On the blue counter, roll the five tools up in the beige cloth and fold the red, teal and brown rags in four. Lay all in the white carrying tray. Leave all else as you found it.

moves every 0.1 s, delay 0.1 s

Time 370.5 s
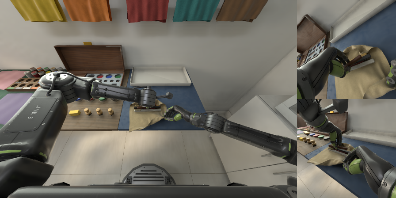C549 R524622320432573499476479595000t516546621i521558625m504554624r488552621l472555609e625579256 L496619341500600502518502402010t516463623i521439625m504439625r487441621l472441610e425557311 E500549

L501503510500506500500
L501502508500505500500
L500502506500504499500
L499501504500503499500
hold
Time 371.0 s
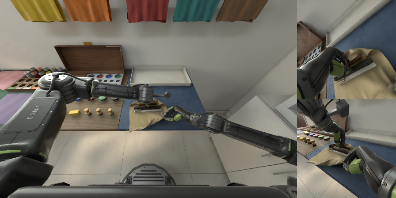C549 R524622320432573499476479595000t516546621i521558625m504554624r488552621l472555609e625579256 L497621347500600502507502400010t516463623i521439625m504439625r487441621l472441610e424557310 E500549

hold
L500499499
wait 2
L499500497
L499501495
L499502495
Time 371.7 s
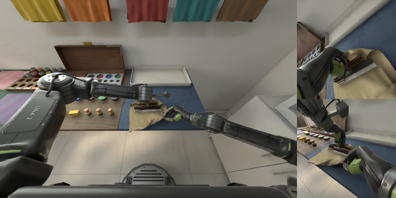C549 R524622320432573499476479595000t516546621i521558625m504554624r488552621l472555609e625579256 L497622347500600502506502400010t516463623i521439625m504439625r487441621l472441610e424557310 E500549

L499502496500501500500
L499503497
L499504497i499507498m500502499
L499505497
L499506498
